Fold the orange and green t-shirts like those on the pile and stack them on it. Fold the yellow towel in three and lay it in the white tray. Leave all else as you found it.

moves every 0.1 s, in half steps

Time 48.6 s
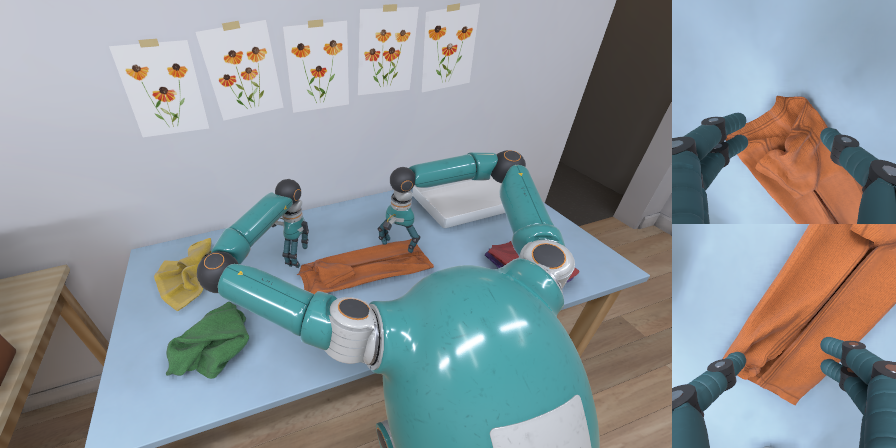C537 R540687466500600500417500556069t500455646i512541647m488542647e615626474 L460687459500600501535499594068t500543646i512458647m488459647e427638393

R476492477500468500500t500504500i500496500m500495500 L489494505500532500500t500493499i500511499m500511499
R474492475500468500500t500505500 L487494505500532500500t500497500i500504500m500503500
R474494475500468500500t500505500i500496500m500496500 L489494507500532500500t500496500i500503500m500503500
R472494476500470500500t500502500i500499500m500499500 L489494507500530500500t500498500i500502500m500501500
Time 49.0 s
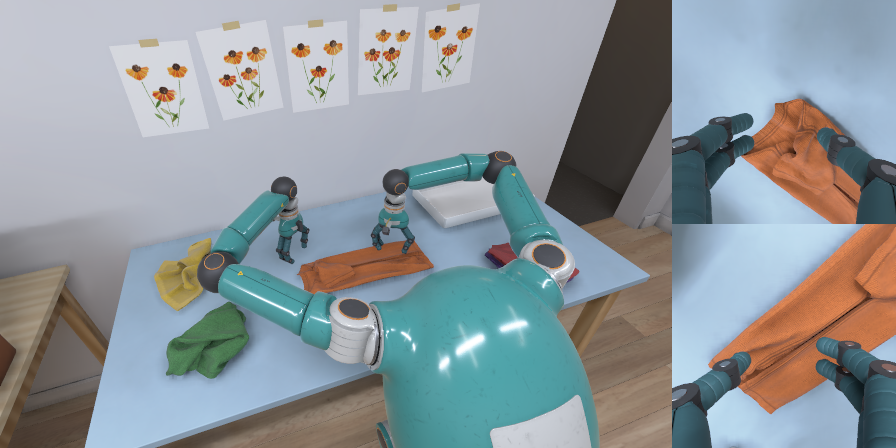C537 R535685461500600500407500537061t500460646i512538647m488538647e609626474 L458685461501600501555499584059t500540646i512464647m488464647e427638393

R472494476500470500500t500509499i500492499m500492499e470494496 L487494507500530502500t500492499i500507499m500507499
R471494474500468500500t500503500i500497500m500497500e468494495 L485494507500532502500t500498500i500502500m500502500e500494500
R469494472500468500500t500508499i500494500m500494500e464500496 L487494507500532500500t500488498i500509499m500509499
R467494473500468500500t500517496i500487498m500487498e460502495 L487494507500532500500t500498500i500500501m500500501
